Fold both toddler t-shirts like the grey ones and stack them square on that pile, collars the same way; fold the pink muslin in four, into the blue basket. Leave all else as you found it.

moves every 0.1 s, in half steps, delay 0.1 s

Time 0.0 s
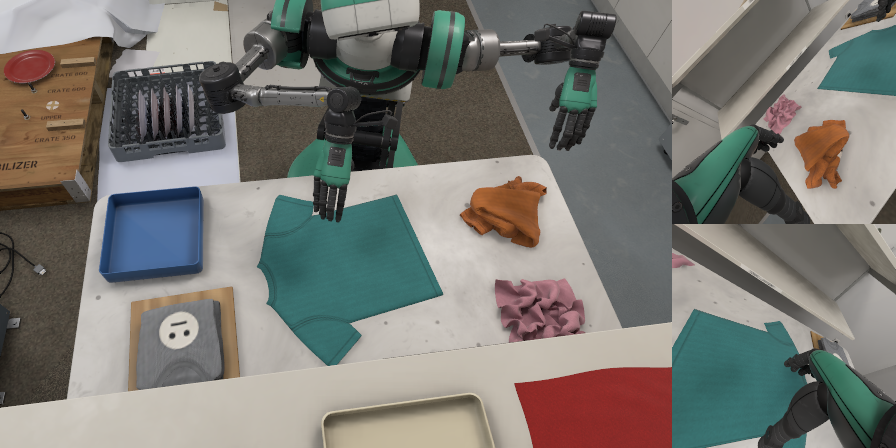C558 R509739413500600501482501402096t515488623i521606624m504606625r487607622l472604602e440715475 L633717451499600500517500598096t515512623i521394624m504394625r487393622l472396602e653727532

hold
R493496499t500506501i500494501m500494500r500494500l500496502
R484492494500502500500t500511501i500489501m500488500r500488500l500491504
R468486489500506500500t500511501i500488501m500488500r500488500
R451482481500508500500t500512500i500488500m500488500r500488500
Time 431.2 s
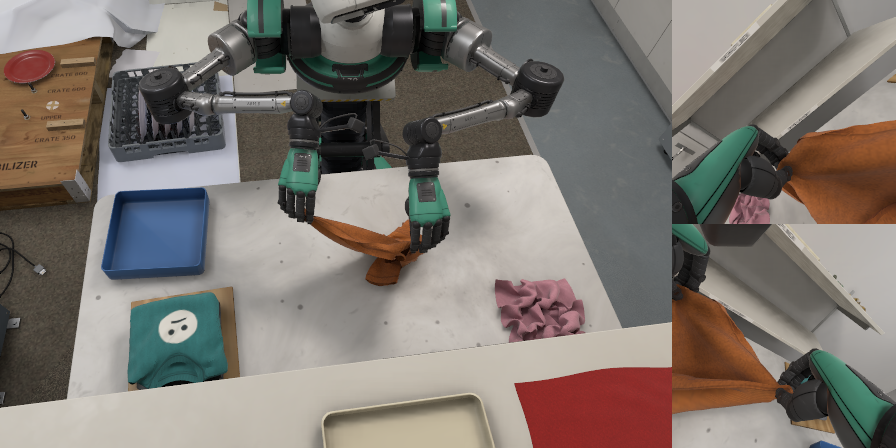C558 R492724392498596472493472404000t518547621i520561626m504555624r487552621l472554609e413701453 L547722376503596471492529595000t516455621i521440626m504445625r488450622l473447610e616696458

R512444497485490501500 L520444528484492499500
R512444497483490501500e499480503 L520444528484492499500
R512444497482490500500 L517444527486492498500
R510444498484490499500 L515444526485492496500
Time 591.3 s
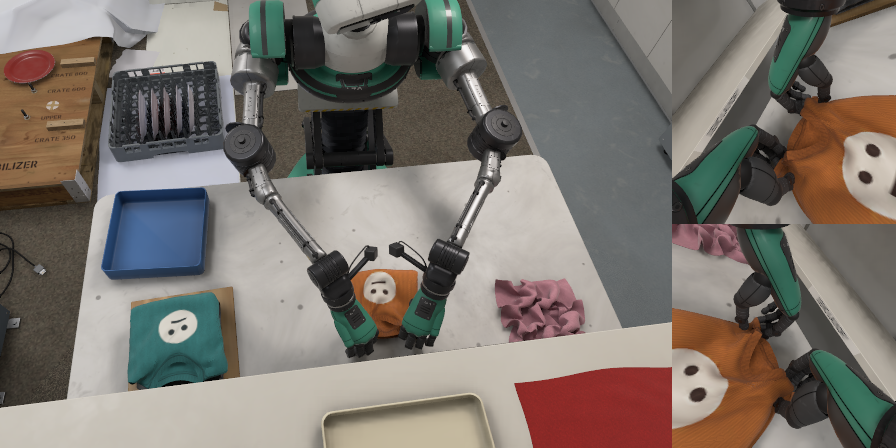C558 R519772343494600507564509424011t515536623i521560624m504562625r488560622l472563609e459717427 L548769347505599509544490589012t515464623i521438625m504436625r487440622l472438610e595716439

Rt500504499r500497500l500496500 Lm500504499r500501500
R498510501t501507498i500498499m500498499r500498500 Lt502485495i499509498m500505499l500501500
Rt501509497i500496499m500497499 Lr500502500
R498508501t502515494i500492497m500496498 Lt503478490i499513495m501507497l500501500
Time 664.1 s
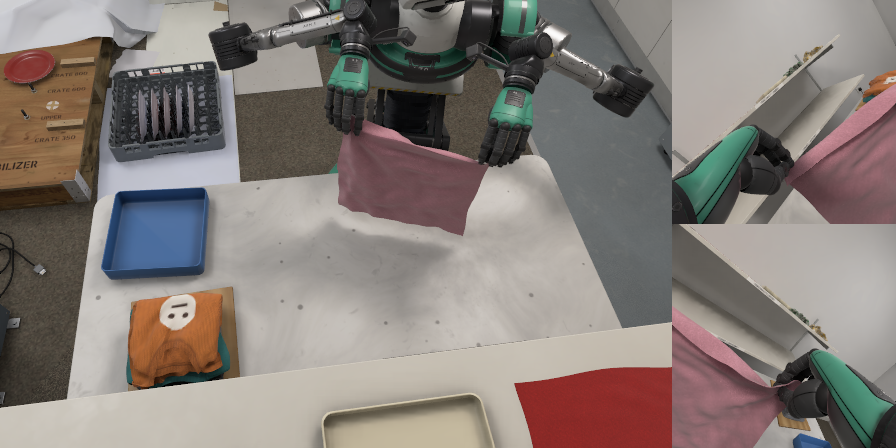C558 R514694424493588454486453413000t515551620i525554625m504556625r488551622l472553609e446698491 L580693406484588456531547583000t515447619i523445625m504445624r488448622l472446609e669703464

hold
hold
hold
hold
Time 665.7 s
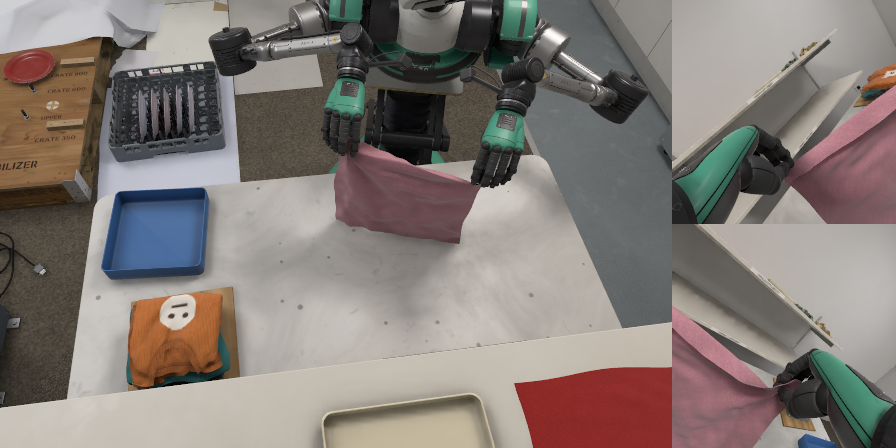C558 R512705417493589454487454412000t515551620i525554625m504556625r488551622l472553609e445703492 L577703399484588456532547582000t515447619i523445625m504445624r488448622l472446609e668707463

R491530471e498508505 L493530470
R490528469e499506503 L490528469
R490526469 L490528469e492508493
R492528469 L490530469
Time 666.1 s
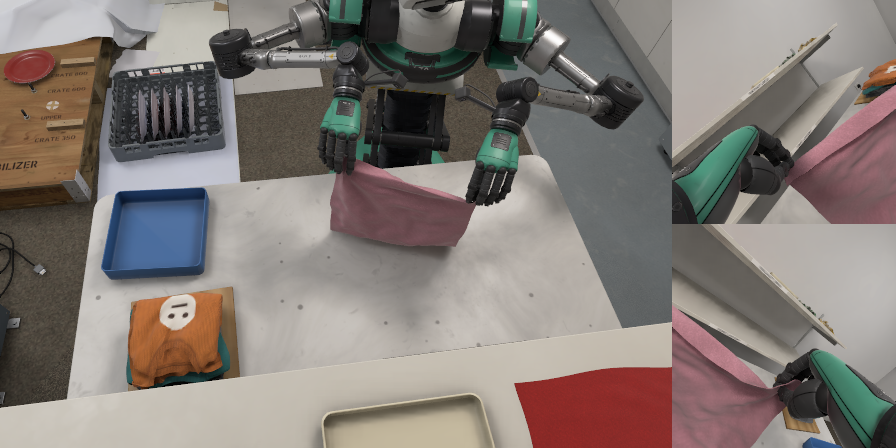C558 R511711411492589454487454412000t515551620i525554625m504556625r488551622l472553609e445705493 L575710393484588456532547582000t515447619i523445625m504445624r488448622l472446609e666710462

R492526469 L492526469
R491528471 L493528470
R490528469 L491528471
R490528469 L491528471
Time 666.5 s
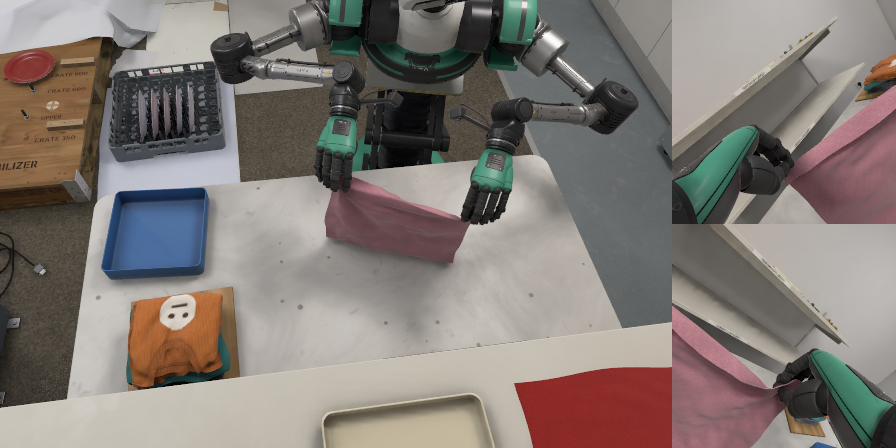C558 R509718404492589454487454412000t515551620i525554625m504556625r488551622l472553609e445708492 L573716386484588456532547583000t515447619i523445625m504445624r488448622l472446609e664713460

R490528469 L493528470
R493528470 L491528471
R493528470 L491528471
R491528471 L491528471
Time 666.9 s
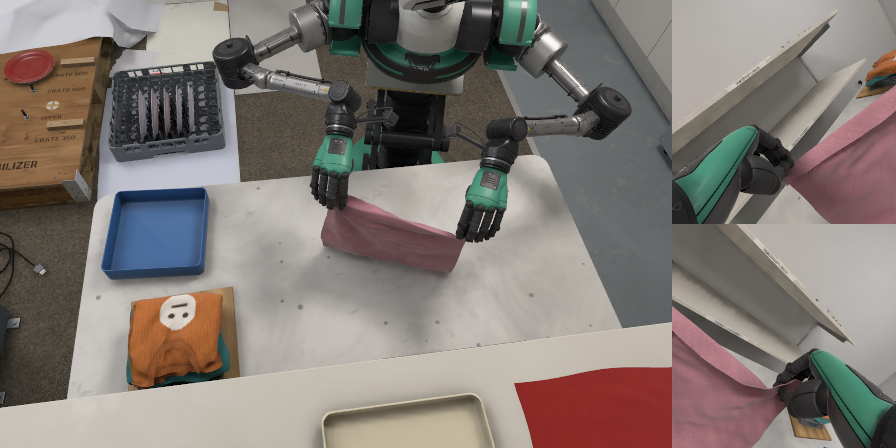C558 R507724397492589454487454412000t515551620i525554625m504556625r488551622l472553609e446711491 L572722379484588456532547583000t515447619i523445625m504445624r488448622l472446609e661716458

R490528469 L491530471
R490528469e507506492 L492528469
R491528471e506504493 L491528471
R492528473 L491530471
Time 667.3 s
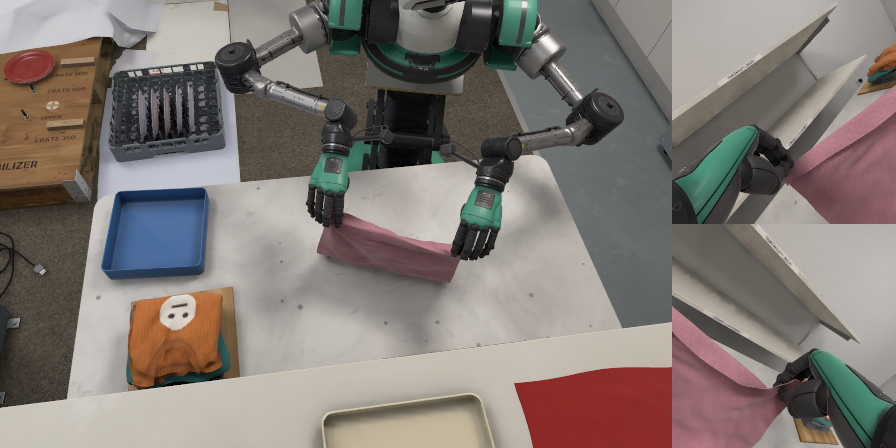C558 R505731390492589454487454412000t515551620i525554625m504556625r488551622l472553609e447713490 L570729372484588456532547583000t515447619i523445625m504445624r488448622l472446609e657718457

R492530473 L491530471
R490528469 L493528470e484504494
R490528469 L491528471
R493528470 L491528471
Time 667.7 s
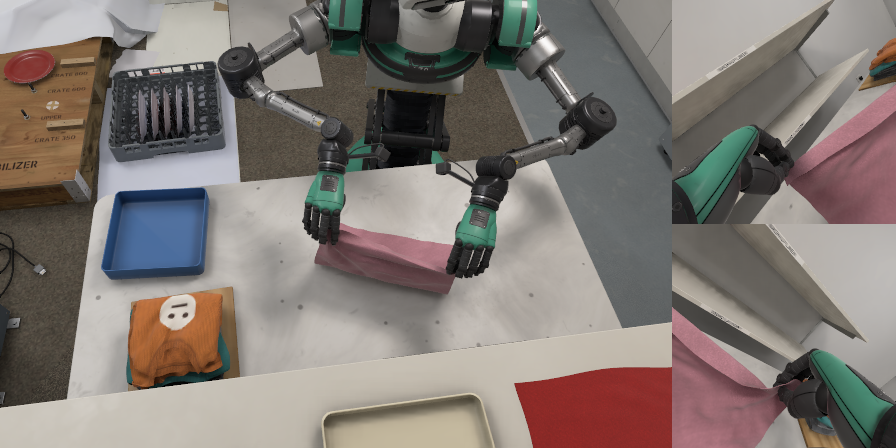C558 R503737384492589454487454412000t515551620i525554625m504556625r488551622l472553609e449715488 L568736366484588456532547583000t515447619i523445625m504445624r488448622l472446609e654720455

R491530471499502498500 L492532473
R491528471 L493528470
R491528471 L491526471
R492524473 L492524473
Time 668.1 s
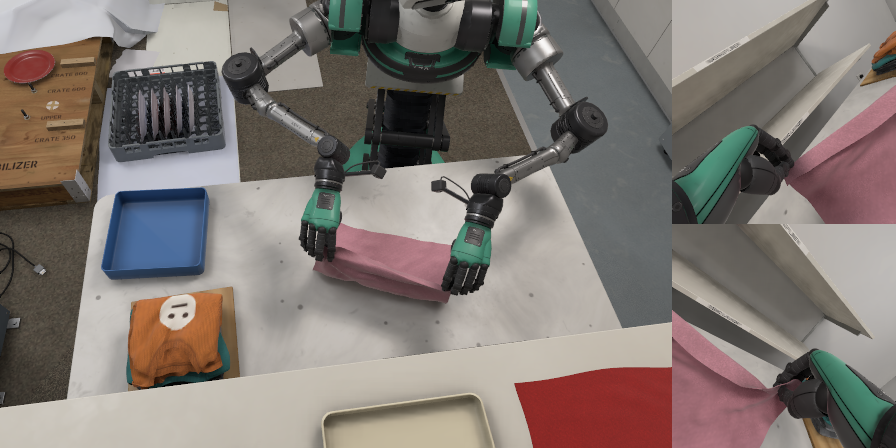C558 R501744377493589454486454412000t515551620i525554625m504556625r488551622l472553609e451717486 L566742359484588456532547583000t515447619i523445625m504445624r488448622l472446609e649722453

R493520477 L493522477
R494514483 L494516483
R497510488 L498510490
L500502496
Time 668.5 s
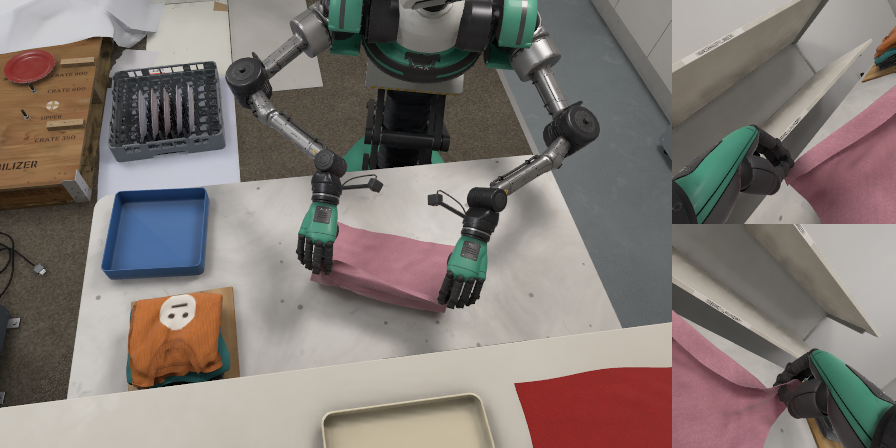C558 R500748372493589454486454413000t515551620i525554625m504556625r488551622l472553609e454720484 L564747354484588456531547583000t515447619i523445625m504445624r488448622l472446609e644724452

L499500498
L500498500
hold
hold
hold
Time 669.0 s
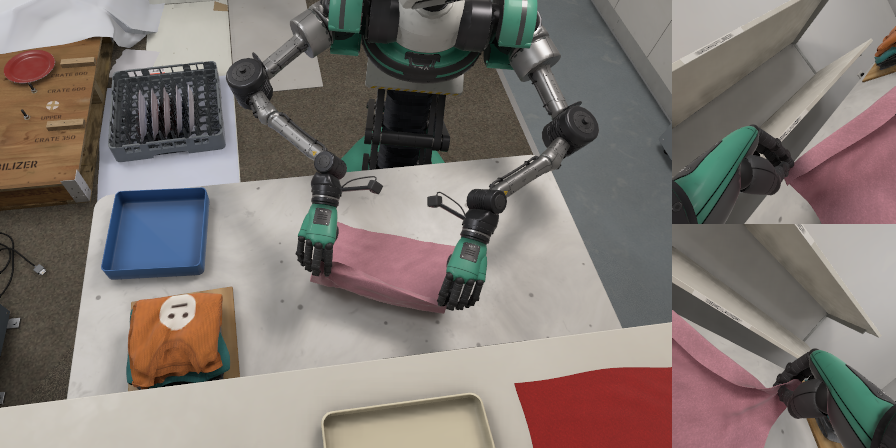C558 R500748372493588454486453413000t515551620i525554625m504556625r488551622l472553609e454720484 L564747354484588456531547582000t515447619i523445625m504445624r488448622l472446609e644724452

hold
R503498505 L503498505
R507494510500498500500 L508494512500498500500
R510492517502498499500 L513492518502498499500
R513490523 L516490524
R517492527504498498500 L516492530504498500500
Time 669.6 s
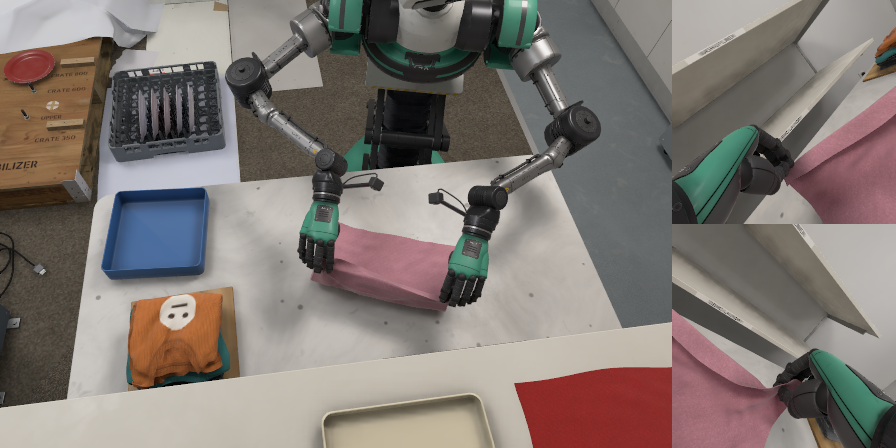C558 R501748374493589454487454412000t515551620i525554625m504556625r488551622l472553609e453720484 L566746356485588456531547583000t515447619i523445625m504445624r488448622l472446609e646724453

R517494532e490490507 L516494534504498500500e529492510
R514498535504500500500 L515498537504500498500
R513502536504500500500 L514500535504500498500
R511504537504500498500 L511504537505500497500
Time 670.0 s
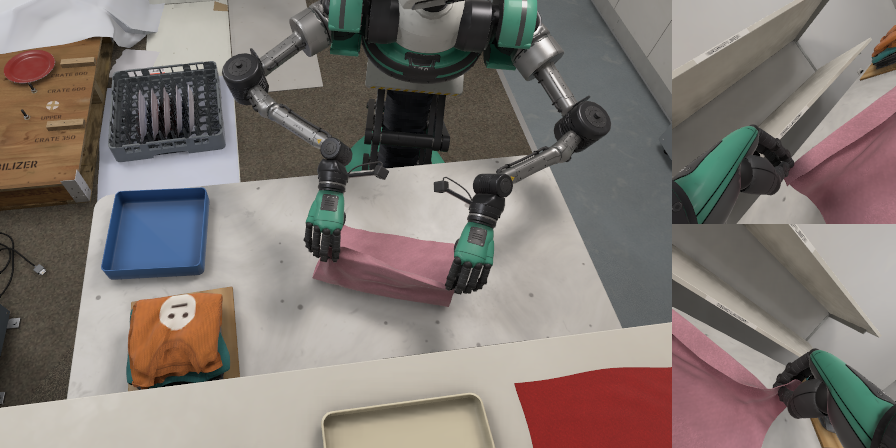C558 R504747381494590456487456411000t515551620i525554625m504556625r488551622l472553609e451718486 L569745363485590458530545584000t515447619i523445625m504445624r488448622l472446609e652723455

R509508538504500498500 L509508538
R509512538504500500500 L509512538504500500500
R508514536506500499500 L509514538504500500500
R509514533 L508514536505502497500
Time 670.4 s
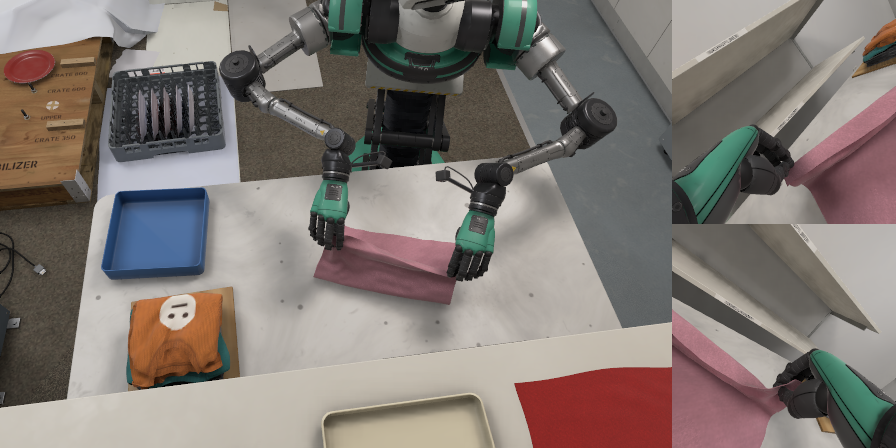C558 R506748389495591459487458410000t515552620i525554625m504556625r488551622l472553609e449719489 L572747372486591461530542586000t515447619i523445625m504445624r488448622l472446609e657724458

R509514533504500498500 L508514531505500497500
R506518532505500497500 L506518531506500499500
R507522530506500499500 L507522530506500499500
R507524528506500499500 L507524530505500497500
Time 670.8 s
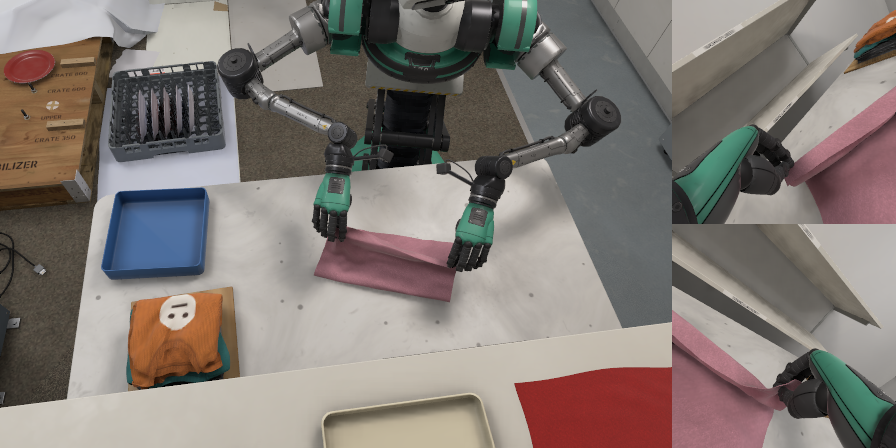C558 R508752396496592462486462409000t515552620i525554625m504556625r488551622l472553609e447720493 L573751379487592464531538587000t515447619i523445625m504445624r488448622l472446609e661725461

R507528528505500497500 L507526530505500497500e514500511
R507528528505500497500 L507528528505500497500e514498511
R508528527506500499500 L506528526505500497500
R506530526506500499500 L508528525506500499500
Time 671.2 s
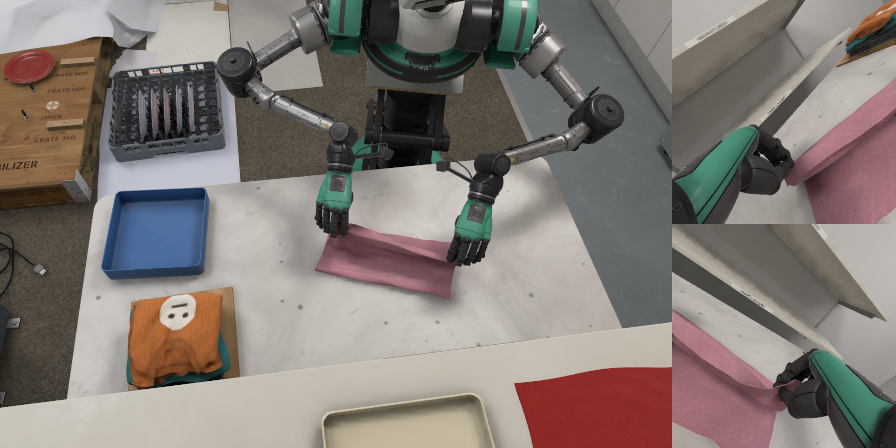C558 R510758403497594466486466407000t515552620i525554625m504556625r488551622l472553609e446721495 L575756385488594468532534588000t515447619i523445625m504445624r488448622l472446609e664726464

R505528524506500499500 L507528523506500499500
R506526522505500497500e496500506 L504526522505500497500
R504524518505500497500 L504524518505500497500
R503518512 L504518514505500497500
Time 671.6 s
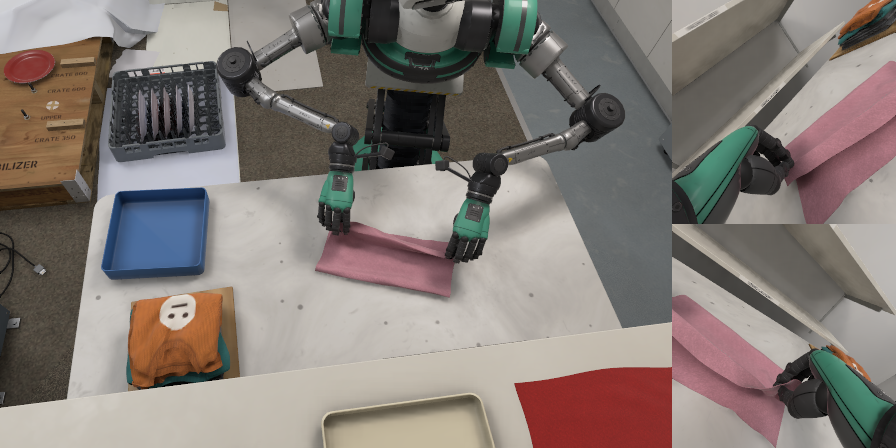C558 R511764408498595470485470406000t515552620i525554625m504556625r488551622l472553609e445722497 L576763391489595471532531590000t515447619i523445625m504445624r488448622l472446609e665727466

R504512509504500498500 L502512510
hold
hold
hold
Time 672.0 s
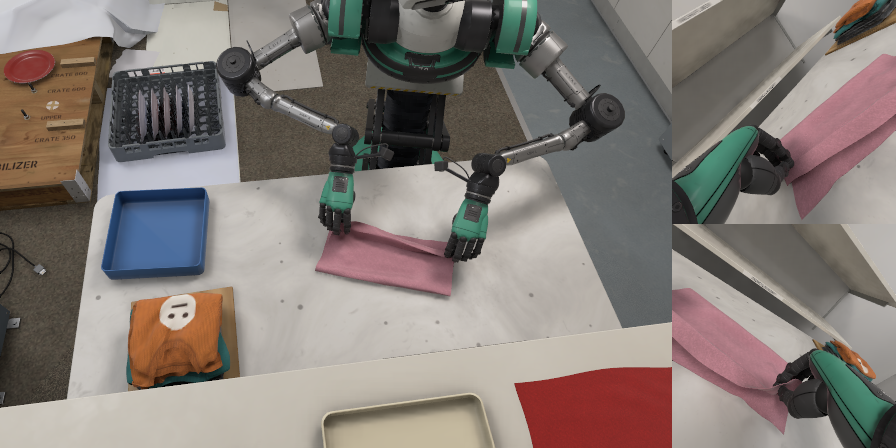C558 R511767410499596472485472405000t515552620i525554625m504556625r488551622l472553609e445723497 L576766393490596474532528591000t515447619i523445625m504445624r488448622l472446609e666728467

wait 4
R499500503501500502500 L499500503502500499500
R501502506503500501500 L500502504
R502504508504500500500 L503504507504500500500
R503506512507500501500 L505506511506500499500
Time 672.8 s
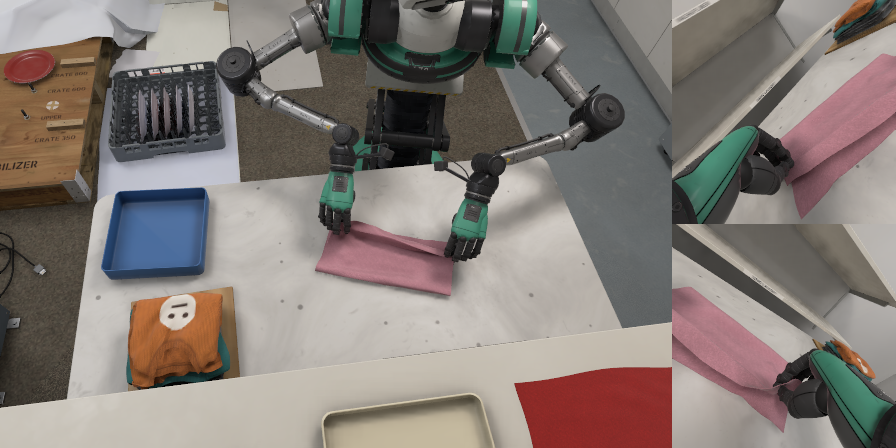C558 R511767411499596473485473405000t515552620i525554625m504556625r488551622l472553609e445723497 L576766393491596475532527591000t515447619i523445625m504445624r488448622l472446609e666728467

R504506514507500501500 L504506514507500497500
R505506515508500503500 L505506515509500496500
R504506514508500503500 L504506514507500497500
R503506512507500501500 L503506512505500497500
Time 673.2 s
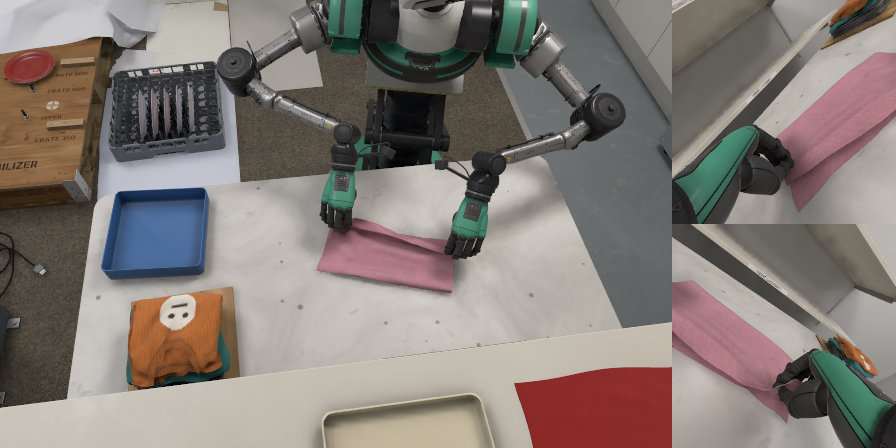C558 R512769414498598478486478404000t515552620i525554625m504556625r488551622l472553609e446723497 L577767396492598480533521592000t515447619i523445625m504445624r488448622l472446609e666727467

R502506508506500499500 L502504510505500497500
R501504506504500500500 L501502506
L502502504
L501502502i497515493
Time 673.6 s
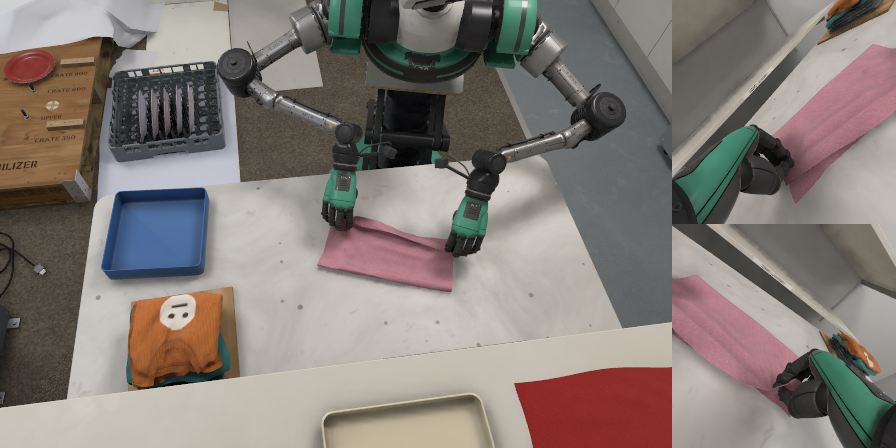C558 R513770416497598482486482403000t515552620i525554625m504556625r488551622l472553609e446723496 L578768398494598483533518593000t515447619i523445625m504445624r488448622l472446609e666727467

hold
hold
L500498500
hold
